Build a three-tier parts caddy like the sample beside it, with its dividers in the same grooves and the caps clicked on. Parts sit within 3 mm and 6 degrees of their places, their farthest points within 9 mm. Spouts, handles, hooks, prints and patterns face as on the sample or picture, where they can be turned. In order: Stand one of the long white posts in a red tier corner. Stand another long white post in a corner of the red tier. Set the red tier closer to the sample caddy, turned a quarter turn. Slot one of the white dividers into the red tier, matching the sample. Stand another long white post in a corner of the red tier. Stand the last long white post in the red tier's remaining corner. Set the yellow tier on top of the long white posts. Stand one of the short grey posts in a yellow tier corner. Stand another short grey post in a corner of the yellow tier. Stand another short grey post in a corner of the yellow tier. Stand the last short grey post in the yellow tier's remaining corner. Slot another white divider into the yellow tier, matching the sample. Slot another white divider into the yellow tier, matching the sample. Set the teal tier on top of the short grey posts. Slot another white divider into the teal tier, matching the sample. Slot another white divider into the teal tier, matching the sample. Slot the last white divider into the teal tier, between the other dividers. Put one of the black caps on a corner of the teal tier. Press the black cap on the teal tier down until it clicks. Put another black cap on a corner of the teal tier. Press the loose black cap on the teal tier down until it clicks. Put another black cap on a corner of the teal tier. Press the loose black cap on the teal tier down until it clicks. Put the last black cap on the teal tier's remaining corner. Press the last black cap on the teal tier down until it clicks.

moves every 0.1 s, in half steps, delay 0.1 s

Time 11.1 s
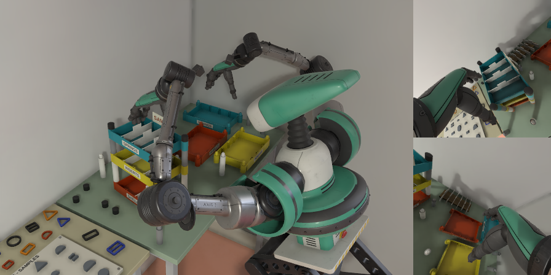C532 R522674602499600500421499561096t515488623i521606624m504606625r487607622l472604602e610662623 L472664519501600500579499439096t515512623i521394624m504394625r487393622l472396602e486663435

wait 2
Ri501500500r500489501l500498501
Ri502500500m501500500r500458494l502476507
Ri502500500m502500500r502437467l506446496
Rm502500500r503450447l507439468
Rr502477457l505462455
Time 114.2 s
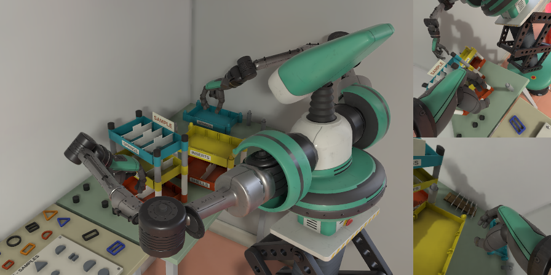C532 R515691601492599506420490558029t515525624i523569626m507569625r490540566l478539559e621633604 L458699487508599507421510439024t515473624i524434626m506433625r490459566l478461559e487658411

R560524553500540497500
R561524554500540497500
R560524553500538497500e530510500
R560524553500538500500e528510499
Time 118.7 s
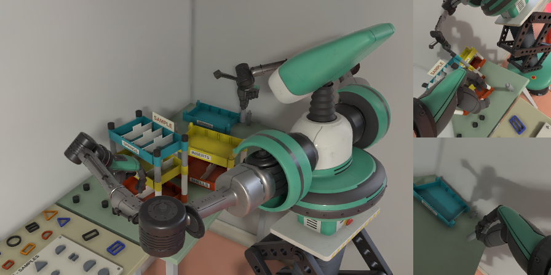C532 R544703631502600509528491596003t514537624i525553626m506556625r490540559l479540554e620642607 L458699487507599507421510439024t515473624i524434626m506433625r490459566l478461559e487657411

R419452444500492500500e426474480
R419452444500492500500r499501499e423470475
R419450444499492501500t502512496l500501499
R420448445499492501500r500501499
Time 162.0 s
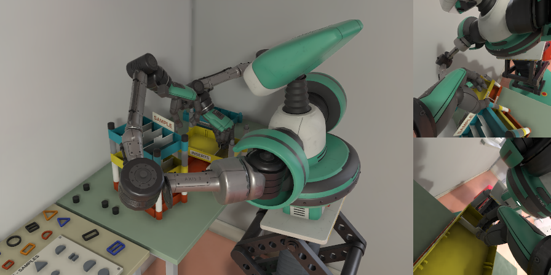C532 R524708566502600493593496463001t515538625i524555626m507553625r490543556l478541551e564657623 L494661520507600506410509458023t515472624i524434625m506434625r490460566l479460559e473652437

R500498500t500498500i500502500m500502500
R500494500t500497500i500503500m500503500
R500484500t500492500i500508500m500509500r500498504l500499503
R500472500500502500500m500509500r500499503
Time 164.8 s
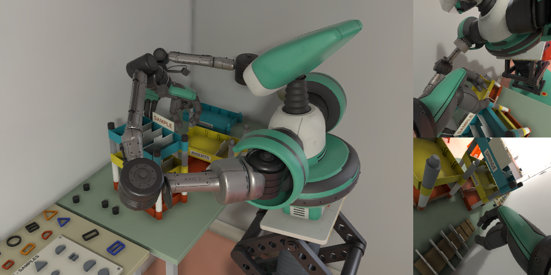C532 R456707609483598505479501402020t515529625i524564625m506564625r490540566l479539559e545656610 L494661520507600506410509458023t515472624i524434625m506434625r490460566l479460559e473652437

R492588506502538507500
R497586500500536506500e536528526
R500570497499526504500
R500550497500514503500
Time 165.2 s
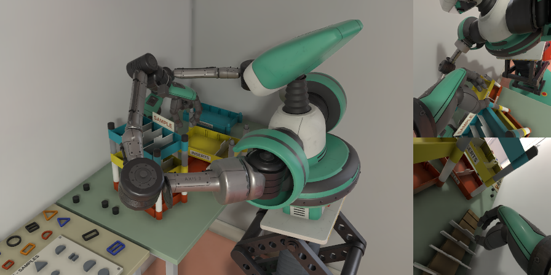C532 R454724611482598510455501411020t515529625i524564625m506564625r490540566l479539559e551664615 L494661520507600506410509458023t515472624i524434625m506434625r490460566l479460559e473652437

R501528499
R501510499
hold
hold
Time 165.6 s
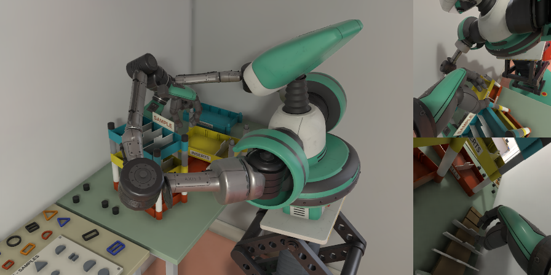C532 R454729611481598511452500412020t515529625i524564625m506564625r490540566l479539559e552666615 L494661520507600506410509458023t515472624i524434625m506434625r490460566l479460559e473652437

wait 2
R500516500t500507499i500495500m500495500
R500530500
R501536499500502500500t500506500i500495500m500495500
R500526500t500504500i500495500m500495500
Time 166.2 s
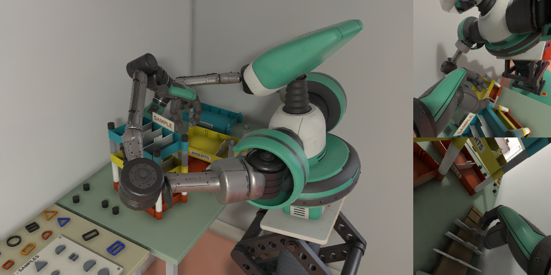C532 R454732611481598510452500412012t515534624i524561625m506561625r490540566l479539559e552668615 L494661520507600506410509458023t515472624i524434625m506434625r490460566l479460559e473652437

R500514500t500503500i500495500m500495500
Rt500504500i500495500m500495500
Rt500504500i500495500m500495500
Rt500504500i500495500m500495500
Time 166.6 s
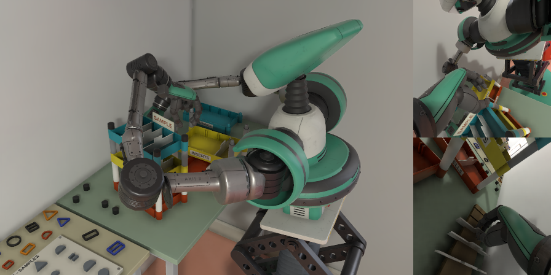C532 R454736611481598511451500413002t515538624i524555626m506555625r490540566l479539559e551670614 L494661520507600506410509458023t515472624i524434625m506434625r490460566l479460559e473652437

Rt500504499i499498499m500498499r500500499
Rt501508497i498497498m499497498r500500498l500500498
R501488501t501513495i498496498m499496497r500500497
R501472499500498500500t501511496r500500497l501500497
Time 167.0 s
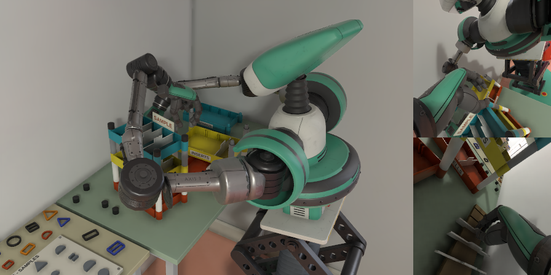C532 R454736611481598511451500413000t515539625i524553626m506553626r490540566l479539559e551670614 L494661520507600506410509458023t515472624i524434625m506434625r490460566l479460559e473652437

R501454496501490501500t501512496i499493498m500494497r500500497
R504446490500480500500t501511496r500500497l501501498
R509436479500472500500r500500497l500500498e492470500
R515430464500466500500e493466502
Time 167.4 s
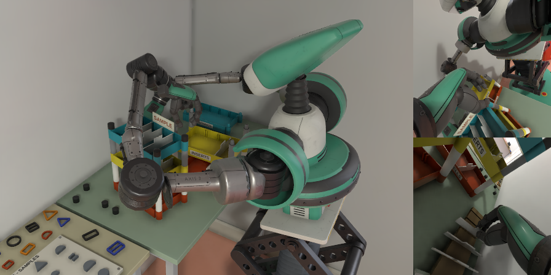C532 R455728610480598510457500410000t515540624i524553626m507553625r490540562l479540556e552667615 L494661520507600506410509458023t515472624i524434625m506434625r490460566l479460559e473652437

R523432456500462500500r500500497l500500498e497468503
R527434451500460500500
R531434455500460497500r500501498l500501498
R534432461500462497500
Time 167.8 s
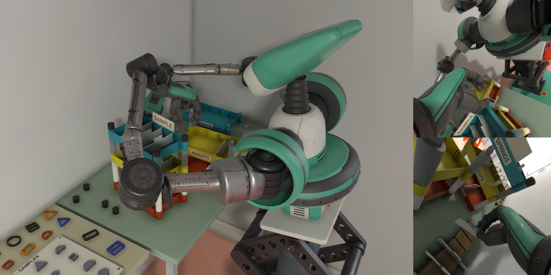C532 R459713600478597504485501401000t515540624i524553626m507553625r490540559l479540553e552659616 L494661520507600506410509458023t515472624i524434625m506434625r490460566l479460559e473652437

R537432464499462499500
R539432465500462500500r499501499l500501499
R539430468500460500500e501468499
R540430469499460499500e496466496
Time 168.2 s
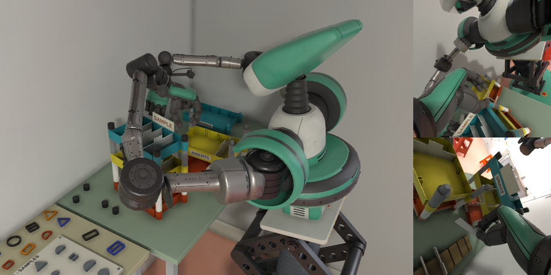C532 R466701594478597499508501400000t515540624i524553626m507553625r490541558l478541552e553656616 L494661520507600506410509458023t515472624i524434625m506434625r490460566l479460559e473652437

R540430469499462499500r500501499
R543432469500462497500
R547434470501462499500
R552440469500460500500
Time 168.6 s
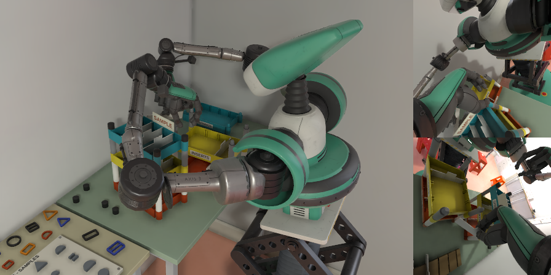C532 R474687587479598493535501406000t515540624i524553626m507553625r490542557l478541551e553650616 L494661520507600506410509458023t515472624i524434625m506434625r490460566l479460559e473652437

R560450472499462499500r500501499e516482507
R567464473499462499500e520484511
R573488478500462497500e529494516
R575512482500462497500
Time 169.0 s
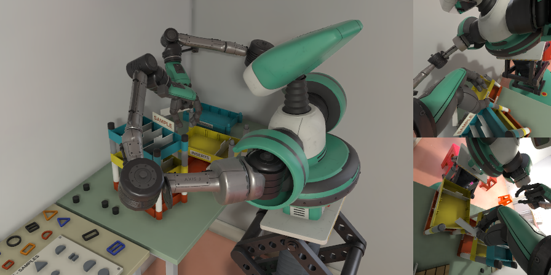C532 R488676580482598488562502421000t515540624i524553626m507553625r490543556l478541551e557645618 L494661520507600506410509458023t515472624i524434625m506434625r490460566l479460559e473652437

R566540488500462497500
R552560492499462499500
R534574493499462499500
R520576497499464499500e494526500
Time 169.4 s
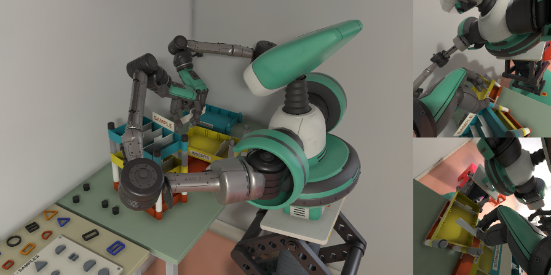C532 R500685578486598483580501441000t515540624i524553626m507553625r490543556l478541551e561651621 L494661520507600506410509458023t515472624i524434625m506434625r490460566l479460559e473652437

R510564498500476500500
R504546498500488500500
R503524500
hold
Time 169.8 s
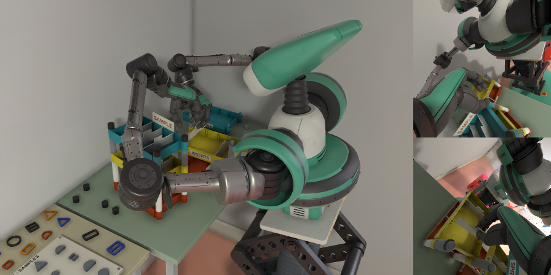C532 R502697577489598481589501453000t515540624i524553626m507553625r490543556l478541551e560654621 L494661520507600506410509458023t515472624i524434625m506434625r490460566l479460559e473652437

R500500500
hold
R499500499501500499500
R499504501500500492500
R497508500497500486500
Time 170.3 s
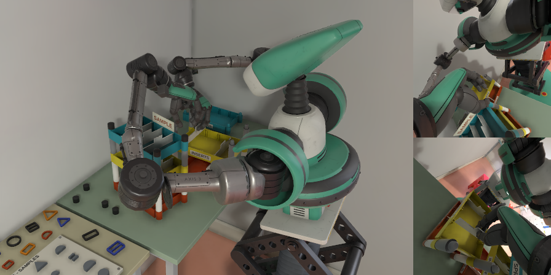C532 R502697577489598482588501453000t515540624i524553626m507553625r490543556l478541551e560654621 L494661520507600506410509458023t515472624i524434625m506434625r490460566l479460559e473652437

R497510500495500487500
R500510500
R501514499
R501520499
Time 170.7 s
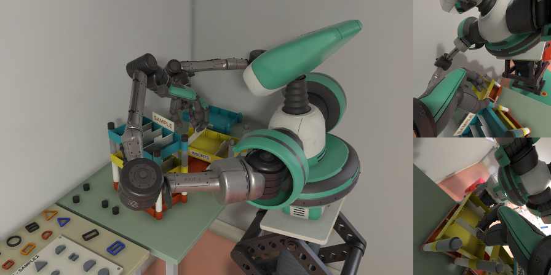C532 R502699578497598480588493453000t515540624i524553626m507553625r490543556l478541551e557656619 L494661520507600506410509458023t515472624i524434625m506434625r490460566l479460559e473652437

R500526500
R500530500
R500528500e500504500
R500522500
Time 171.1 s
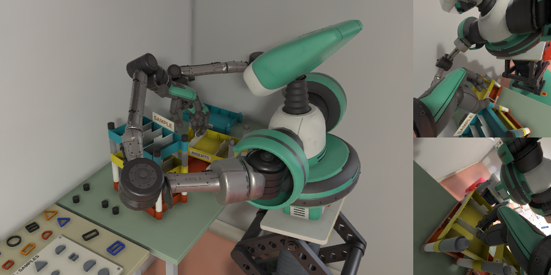C532 R502705577497598480588493453000t515540624i524553626m507553625r490543556l478541551e557658619 L494661520507600506410509458023t515472624i524434625m506434625r490460566l479460559e473652437

hold
hold
R500500500
Rt502511496
Rt502509497i499495498m499495498
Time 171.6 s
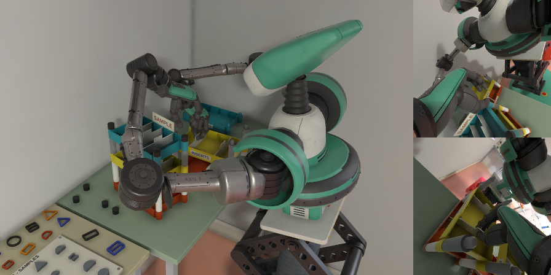C532 R502707578497598480588493453000t515540624i524553626m507553625r490543556l478541551e557658619 L494661520507600506410509458023t515472624i524434625m506434625r490460566l479460559e473652437

R500498500t501503499i500498499m500498499
R500496500t500499500i500501500m500501500
Rt500499500i500502500m500502500
Rt500498500i500502500m500502500
Rt500498500i500502500m500502500
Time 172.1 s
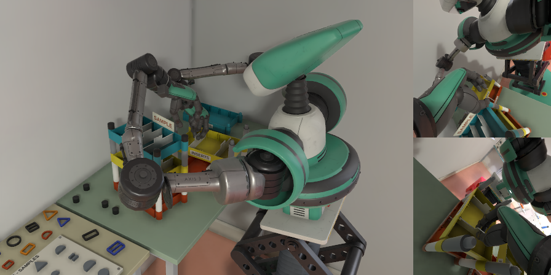C532 R502707578497598480588493453002t515538624i524555626m507555626r490543556l478541551e557658619 L494661520507600506410509458023t515472624i524434625m506434625r490460566l479460559e473652437

R500494500t500495500i499507500m500506500r500499501l500499501
R500484500t500490500i499511500m500511500r500497503l500499504
R501470499501502499500t500488500i500513500m500512500r500498506l500499503
R501452499504510498500t500492500l501499506
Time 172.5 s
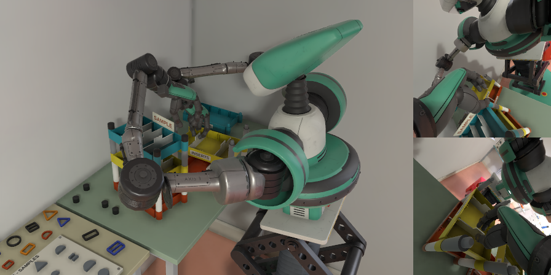C532 R502705578497598480588493453018t515531624i524563626m507563626r490540558l478540554e557658619 L494661520507600506410509458023t515472624i524434625m506434625r490460566l479460559e473652437

R501436499506518500500t500496500i500504500r500500503
R501420501510526501500r500500502l501499504e516460507
R503414506511532500500r500500502e519456507
R503418520513534498500r500500502e521460507
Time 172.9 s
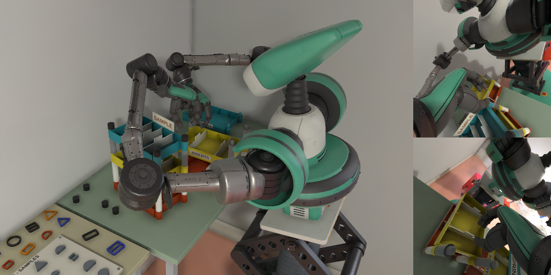C532 R502689578494599487579497439030t515525624i524569626m507569626r490540563l479539559e560650621 L494661520507600506410509458023t515472624i524434625m506434625r490460566l479460559e473653437

R502434532510532498500r500500502e521470507
R504460548510530498500r500500502
R506488561510528498500
R506514572511530500500
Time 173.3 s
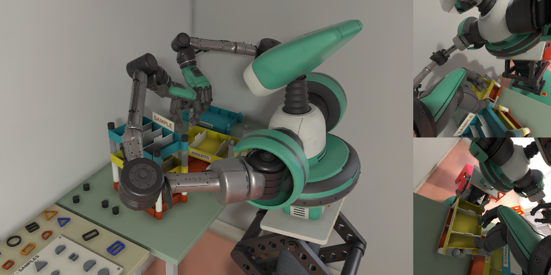C532 R503680585493600494566500424030t515524624i524569626m507569626r490540565l479539559e564646622 L494661520507600506410509458023t515472624i524434625m506434625r490460566l479460559e473652437

R506532578513532498500
R506544578513536498500
R506548578514536500500e539510515
R506548578514536500500e536506512
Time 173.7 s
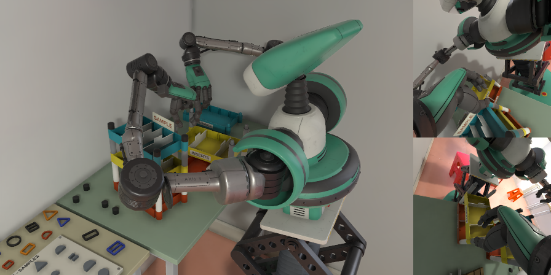C532 R504688604494600506543507410030t515524624i524569626m507569626r490540566l479539559e573649626 L494661520507600506410509458023t515472624i524434625m506434625r490460566l479460559e473652437

R506546578514536500500
R506546578514536500500
R506548578514536500500
R506548578514536500500
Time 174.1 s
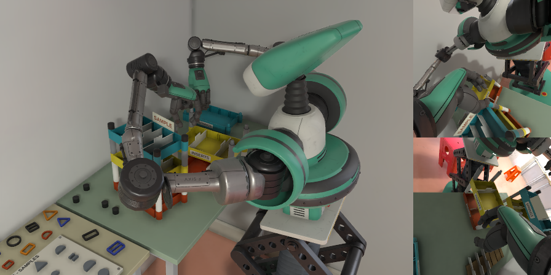C532 R505696618497599515522515404030t515524624i524569626m507569626r490540566l479539559e578651627 L494661520507600506410509458023t515472624i524434625m506434625r490460566l479460559e473652437

R505546576513536498500
R505546576514536500500e510508504
R503548578514536500500e513506501
R505548579514536500500e504506501
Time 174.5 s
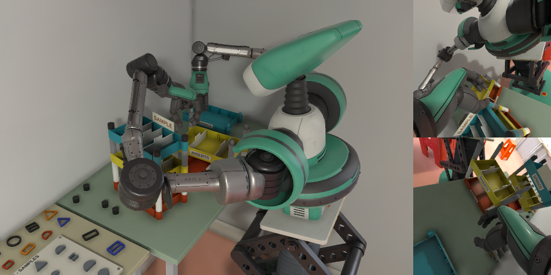C532 R506706634503597524497524403030t515524624i524569626m507569626r490540566l479539559e581654628 L494661520507600506410509458023t515472624i524434625m506434625r490460566l479460559e473652437

R505548576514534500500
R503552575514534500500
R505556571514536500500
R503564564514536500500
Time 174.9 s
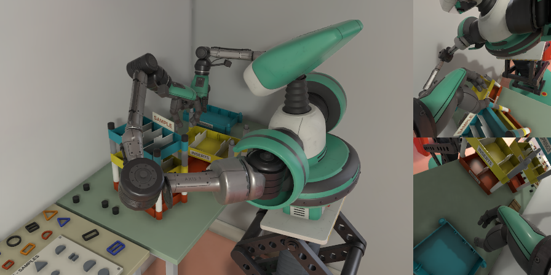C532 R508716650511595531474532409030t515524624i524569626m507569626r490540566l479539559e581656628 L494661520507600506410509458023t515472624i524434625m506434625r490460566l479460559e473652437

R503568552514534500500
R501560531510524501500
R500546514506512500500
R500524503503504500500
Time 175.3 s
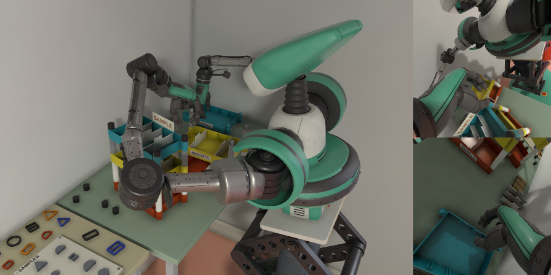C532 R509730660519592535456539419030t515524624i524569626m507569626r490540566l479539559e579661628 L494661520507600506410509458023t515472624i524434625m506434625r490460566l479460559e473652437

hold
R499500499
hold
hold
R501514499499500501500t500503500i500496500m500496500
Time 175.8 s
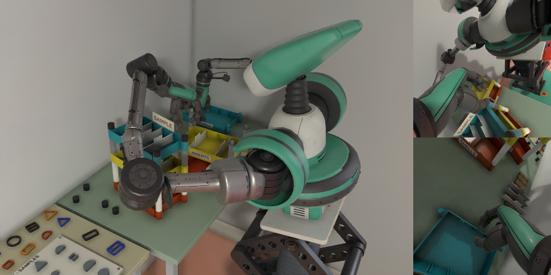C532 R509731660519592535456540420030t515524624i524569626m507569626r490540566l479539559e579661628 L494661520507600506410509458023t515472624i524434625m506434625r490460566l479460559e473652437

R501528499t500505500i500494500m500494500
R503538500t500505500i500494500m500494500e497508497
R501536499t500505500i500493500m500494500
R500530500t500504500i500494500m500494500
